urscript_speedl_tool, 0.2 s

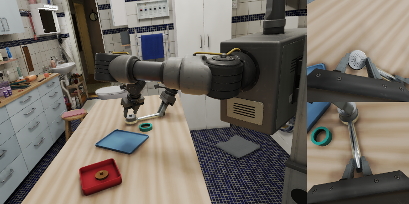R -13 488 1153, -51 85 -15, -28 0 96, 21. L -171 451 1104, -29 85 44, 83 0 55, 48. Base. Camera 506, -4 34 94, 99 10 0

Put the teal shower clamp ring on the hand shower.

speedl(in_tool([0.000, 0.000, 0.000, 0.00, 0.00, 0.00]), a=5) # right
rq_move(219) # right
speedl(in_tool([0.000, 0.000, 0.000, 0.00, 0.00, 0.00]), a=5) # left
rq_move(132) # left
set_base([0.000, 0.000, 0.00])
